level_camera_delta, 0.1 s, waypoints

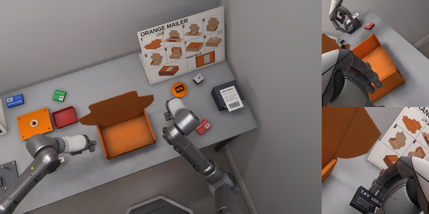R 53 1193 364, 1 100 -2, -30 3 95, 30, tips 15 28 134, 25 74 135, 7 75 135, -11 46 60. L -326 1187 200, 0 100 0, -94 0 -35, 30, tips 15 -28 134, 25 -74 135, 7 -74 135, -11 -44 72. Base. Camera 2099, 0 95 32, 100 0 0

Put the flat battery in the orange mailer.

R431499470499503500485t501522494i499489497m500489496r500499501 L500500500500500500501t500500500i500500500m500500500r500500500 B500501500
